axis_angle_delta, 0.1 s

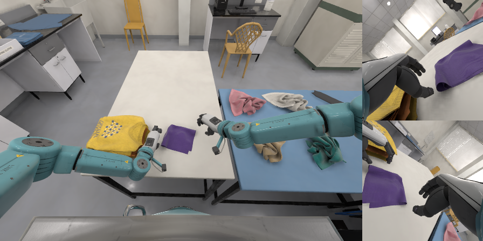R 480 -108 922, 30 11 -95, 80 51 31, 36, tips 15 21 124, 21 72 125, 4 72 125. L 471 117 846, 55 -6 -84, -83 10 -55, 49, tips 15 -15 124, 21 -79 125, 4 -79 125. Base. Head 0 52. Camera 116 0 1446, 62 0 -79, 0 -100 0

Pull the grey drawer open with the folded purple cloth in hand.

right position: 0.0 0.0 0.0; thumb: 0.0 0.0 0.0; index: 0.0 0.0 0.0; middle: 0.0 0.0 0.0
left position: -1.1 -0.5 2.2; rotation: 0.08 0.97 -0.24 6.2; gripper: 5.0; thumb: 0.0 0.0 0.0; index: 0.0 0.0 0.0
base: 0.0 0.0 0.0
head: -0.1 0.0
